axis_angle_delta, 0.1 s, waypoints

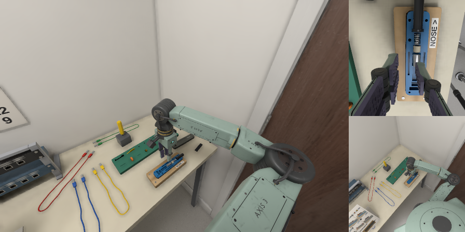R 620 -109 80, 0 0 -100, -91 -41 0, 24. Base. Camera 240 -27 566, 79 -25 -56, -30 -95 0

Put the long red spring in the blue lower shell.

position: 12.0 4.5 -0.9; rotation: -0.97 0.18 0.15 0.1
base: 0.0 0.0 -0.1
